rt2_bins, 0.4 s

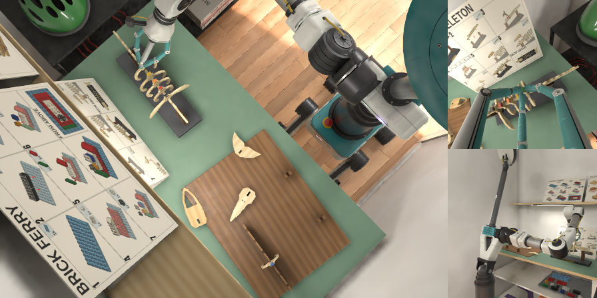R 529 -563 195, 54 -3 -84, -76 -45 -47, 3, tips 0 -6 199, 10 6 200, -6 3 199. Base. Camera 624 -103 1468, -8 -9 -99, -73 68 0

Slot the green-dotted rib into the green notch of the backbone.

0 129 128 123 117 129 124 255 128 128 128 128 128 128 128 128 128 128 128 128
